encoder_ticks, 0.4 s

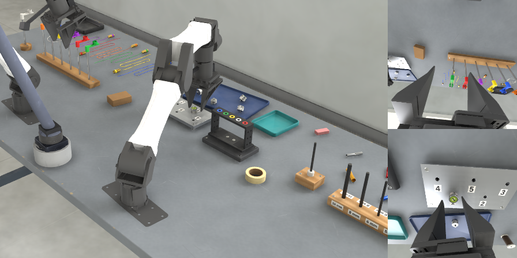R joints 29 61 31 85 90 10, 462 -65 38, 4 2 -100, -34 94 1, 40. L joints -8 -30 110 81 87 -7, 215 317 189, 32 -1 -95, 1 100 -1, 75. Camera -579 -1245 885, 57 65 -51, 76 -65 3
2382,2743,2399,3020,3073,2159,40,1961,1708,3300,2973,3038,1963,75

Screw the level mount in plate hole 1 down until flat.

2427,2746,2380,3047,3073,1652,40,1961,1708,3300,2973,3038,1963,75
